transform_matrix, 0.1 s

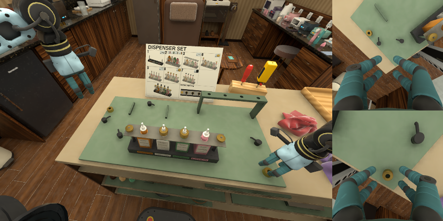R 345 -350 72, 6 5 -100, 58 -82 -1, 48, tips 18 -32 131, 19 32 131, -19 32 131, -19 -32 131. L 446 346 259, 0 1 -100, -65 -76 0, 23, tips 19 19 131, 19 -20 131, -19 -20 131, -19 20 131. Base. Camera 131 10 547, 66 9 -74, 13 -99 0
right matrix: 0.813 0.579 0.063 0.345 0.576 -0.816 0.052 -0.350 0.082 -0.005 -0.997 0.072; gripper: 0.048; thumb: 0.018 -0.032 0.131; index: 0.019 0.032 0.131; middle: -0.019 0.032 0.131; ring: -0.019 -0.032 0.131
left matrix: 0.764 -0.645 -0.003 0.446 -0.645 -0.764 0.006 0.346 -0.006 -0.002 -1.000 0.259; gripper: 0.023; thumb: 0.019 0.019 0.131; index: 0.019 -0.020 0.131; middle: -0.019 -0.020 0.131; ring: -0.019 0.020 0.131
base: 0.000 0.000 0.000

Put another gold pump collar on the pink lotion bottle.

right matrix: 0.813 0.579 0.070 0.346 0.576 -0.816 0.053 -0.349 0.088 -0.002 -0.996 0.045; ring: -0.019 -0.033 0.131
left matrix: 0.764 -0.645 -0.003 0.445 -0.645 -0.764 0.005 0.346 -0.006 -0.002 -1.000 0.259; thumb: 0.019 0.019 0.132; ring: -0.019 0.019 0.131
